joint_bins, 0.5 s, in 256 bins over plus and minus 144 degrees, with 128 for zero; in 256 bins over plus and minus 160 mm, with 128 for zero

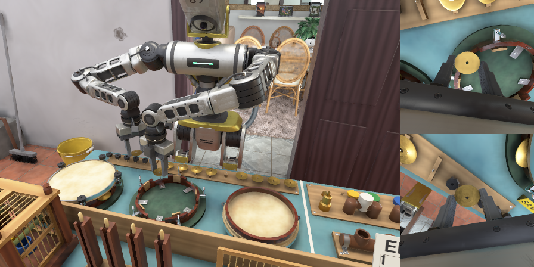R joints 41 67 -66 139 -118 89 -161, 264 -229 867, 0 0 -100, 75 -66 0, 43. L joints 89 -5 -109 86 -89 71 68, 359 -92 871, -1 0 -100, 39 92 0, 43. Torso joints 432. Base. Camera 998 214 1398, -85 -21 -48, -25 97 0

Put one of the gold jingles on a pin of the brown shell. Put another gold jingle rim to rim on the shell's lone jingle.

128 128 128 128 128 128 128 76 128 128 128 128 128 128 128 76 128 128 128 128
